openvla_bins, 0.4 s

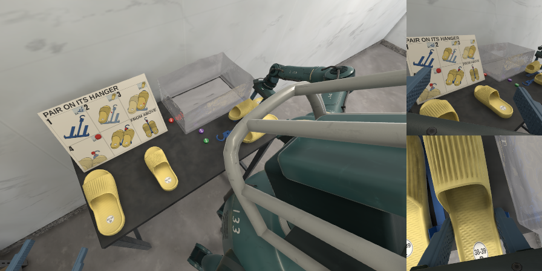R 278 -169 1040, -36 66 66, -52 -73 44, 52. L -336 259 433, 11 -80 59, 98 19 7, 110. Base. Camera 830, 4 -54 -84

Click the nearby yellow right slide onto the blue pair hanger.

118 148 145 127 128 128 103 128 128 128 128 128 128 255 128 128 128
